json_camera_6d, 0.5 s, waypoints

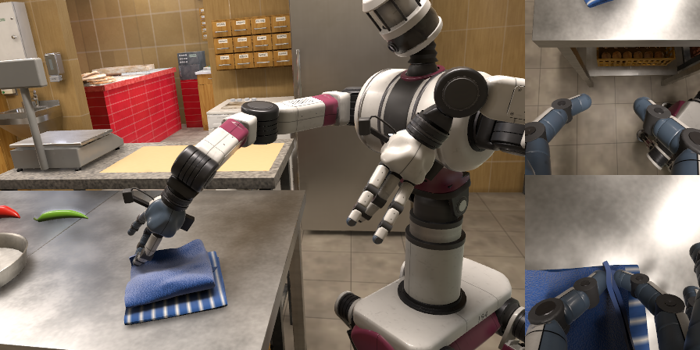R -260 170 891, -55 78 29, -19 -45 87, 1, tips 0 -12 145, 23 78 145, 0 7 147, -23 79 145. L 176 54 718, -49 76 44, 28 -33 90, 40, tips 0 30 145, 23 -102 129, 0 -28 146, -23 -102 129. Camera 446, -8 -94 -32
{"right": {"position": [-0.260, 0.170, 0.891], "rotation": [-0.814, -0.426, -0.395, -0.185, -0.454, 0.871], "gripper": 0.001, "thumb": [0.000, -0.012, 0.145], "index": [0.023, 0.078, 0.145], "middle": [0.000, 0.007, 0.147], "ring": [-0.023, 0.079, 0.145]}, "left": {"position": [0.176, 0.054, 0.718], "rotation": [-0.827, -0.560, 0.053, 0.284, -0.334, 0.899], "gripper": 0.040, "thumb": [0.000, 0.030, 0.145], "index": [0.023, -0.102, 0.129], "middle": [0.000, -0.028, 0.146], "ring": [-0.023, -0.102, 0.129]}}

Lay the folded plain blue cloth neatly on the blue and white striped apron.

{"right": {"position": [-0.261, 0.171, 0.893], "rotation": [-0.807, -0.436, -0.398, -0.183, -0.455, 0.871], "gripper": 0.000, "thumb": [0.000, 0.006, 0.136], "index": [0.023, 0.078, 0.145], "middle": [0.000, -0.018, 0.132], "ring": [-0.023, 0.079, 0.145]}, "left": {"position": [0.176, 0.054, 0.718], "rotation": [-0.827, -0.560, 0.053, 0.284, -0.334, 0.899], "gripper": 0.041, "thumb": [0.000, 0.031, 0.145], "index": [0.023, -0.102, 0.129], "middle": [0.000, -0.028, 0.146], "ring": [-0.023, -0.103, 0.129]}}
